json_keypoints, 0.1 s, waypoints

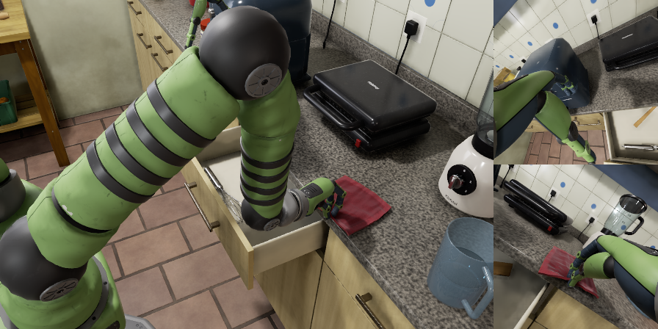R 611 -363 176, 49 -10 -87, 85 -16 50, 0, tips 14 34 146, 23 47 144, 6 48 145. L 699 130 418, 0 0 -100, -100 0 0, 118, tips 15 27 141, 23 -110 144, 6 -110 144. Camera -8 -707 893, 55 54 -64, 70 -71 0
{"right": {"points": [552.6, -351.4, 280.1, 602.5, -361.5, 171.0, 619.6, -364.6, 180.9], "thumb": [14.3, 33.7, 145.9], "index": [23.2, 47.1, 144.2], "middle": [6.0, 47.7, 144.5]}, "left": {"points": [699.5, 130.2, 537.5, 630.2, 130.3, 417.7, 768.3, 130.3, 417.4], "thumb": [15.1, 27.5, 140.9], "index": [23.2, -110.2, 143.8], "middle": [6.1, -110.3, 143.7]}}

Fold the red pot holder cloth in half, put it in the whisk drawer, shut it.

{"right": {"points": [581.2, -356.1, 307.4, 607.2, -361.6, 190.0, 625.9, -365.0, 196.0], "thumb": [15.7, 47.8, 144.9], "index": [21.3, 38.8, 140.3], "middle": [5.8, 43.3, 142.2]}, "left": {"points": [699.0, 130.5, 537.4, 629.8, 130.6, 417.5, 767.9, 130.6, 417.3]}}
